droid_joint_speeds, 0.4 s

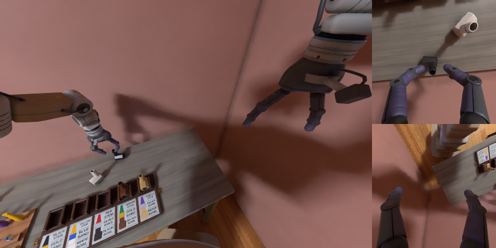R joints 152 18 -122 100 -72 55 75, 345 -193 448, 0 0 -100, 0 100 0, 126, tips 0 -74 146, 0 74 147. L joints 95 44 -124 68 -62 15 50, 439 446 107, 0 -1 -100, -40 92 -1, 39, tips 0 28 146, 0 -27 146. Torso joints 639. Base. Head 6 43. Camera 99 10 655, 73 7 -68, 10 -99 0

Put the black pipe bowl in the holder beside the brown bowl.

[0.00, 0.00, 0.01, 0.01, 0.00, 0.00, 0.01, 0.00, 0.000, 0.000, 0.000, 0.000, 0.000, 0.000, -0.06, -0.24, -0.12, -0.43, 0.05, 0.23, -0.36, 0.69, 0.000, 0.000, 0.000, 0.000, 0.000, 0.000, 0.000, 0.000, 0.000, 0.000, 0.00, 0.00]
